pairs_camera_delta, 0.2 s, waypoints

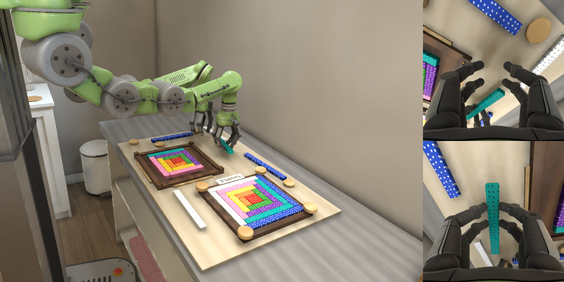R 57 14 1239, -4 90 43, -93 12 -34, 16, tips 18 -16 146, 18 16 146, -18 17 146, -18 -16 146. L -44 -47 1341, -3 94 35, 48 -29 83, 33, tips 18 25 147, 18 -25 147, -18 -25 146, -18 25 147. Base. Camera 594, 5 -91 -42

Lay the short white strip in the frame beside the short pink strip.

R: position x=-1 y=-1 z=-1 rotation rx=-0.1 ry=-0.6 rz=+0.0 grip=-15 thumb thumb_x=+0 thumb_y=+10 thumb_z=-4 index index_x=+0 index_y=-15 index_z=-6 middle middle_x=+0 middle_y=-15 middle_z=-6 ring ring_x=+0 ring_y=+14 ring_z=-6 | L: position x=+37 y=-24 z=+56 rotation rx=+2.7 ry=+15.5 rz=+7.3 grip=-1 thumb thumb_x=+0 thumb_y=+0 thumb_z=+0 index index_x=+0 index_y=-1 index_z=+0 middle middle_x=+0 middle_y=+0 middle_z=+0 ring ring_x=+0 ring_y=+0 ring_z=+0 | base forward=+0 left=+0 turn_left=+0.0
